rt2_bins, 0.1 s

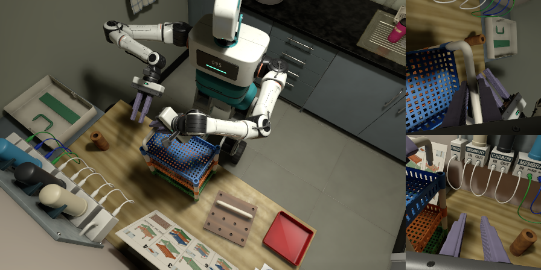R 509 -187 271, 86 10 -50, 11 -99 0, 28. L 540 -56 360, -3 -71 -71, -4 -71 71, 20. Base. Camera 862 312 1163, -42 -22 -88, -48 88 1

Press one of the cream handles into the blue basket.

0 128 128 128 128 128 128 199 128 128 128 128 128 128 255 128 128 128
